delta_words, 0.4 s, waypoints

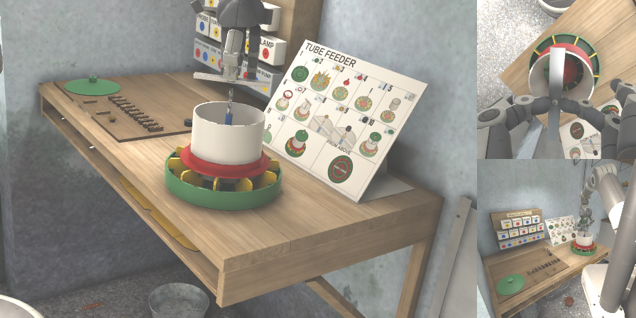R 21 346 1224, -3 99 -12, 14 12 98, 12, tips 0 -21 158, 30 95 176, 0 15 160, -30 95 176. Camera 1433, 4 40 92, 100 -10 0

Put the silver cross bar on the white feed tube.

R down 10 away 1 tipaway 0 close 12t500509496i500500500m500486492r500501500
